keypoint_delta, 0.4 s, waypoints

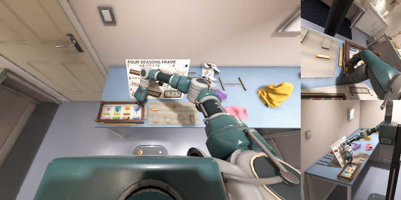R -53 660 336, -1 100 2, -43 1 -90, 17, tips 16 31 124, 24 62 125, 6 63 125, -10 43 56, -22 41 51. Base. Head 0 62. Camera 1495, 0 88 47, 100 0 0

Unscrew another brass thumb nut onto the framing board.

R498502501479499484526499512t500523492i499489497m500489496r500500501l500500501 B500500500
